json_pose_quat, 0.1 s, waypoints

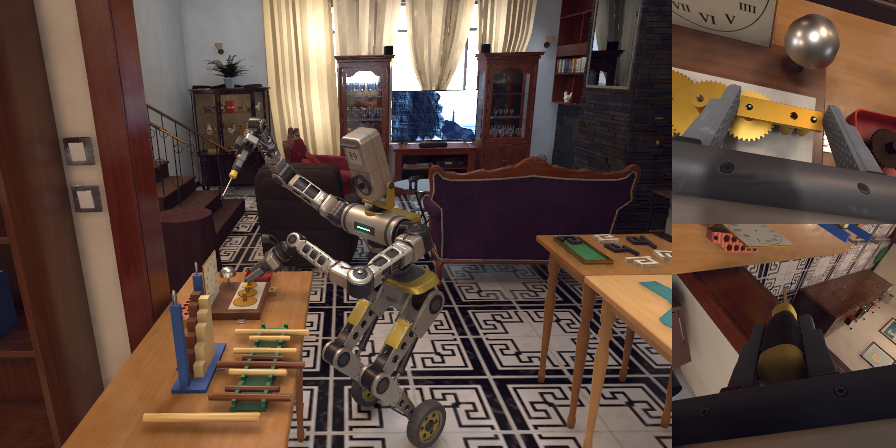R 480 -283 1234, 67 38 -64, 4 84 54, 29. L 526 -147 866, 63 -52 -58, -63 -77 0, 77. Base. Camera 1307 1345 1553, -59 -75 -29, -78 62 -2
{"right": {"position": [0.480, -0.283, 1.234], "rotation": [0.338, 0.118, 0.898, 0.255], "gripper": 0.029}, "left": {"position": [0.526, -0.147, 0.866], "rotation": [0.156, 0.836, -0.298, 0.433], "gripper": 0.077}, "base": [0.000, 0.000, 0.000]}

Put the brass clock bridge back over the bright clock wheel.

{"right": {"position": [0.480, -0.284, 1.234], "rotation": [0.334, 0.117, 0.900, 0.253], "gripper": 0.019}, "left": {"rotation": [0.156, 0.837, -0.298, 0.432], "gripper": 0.092}}
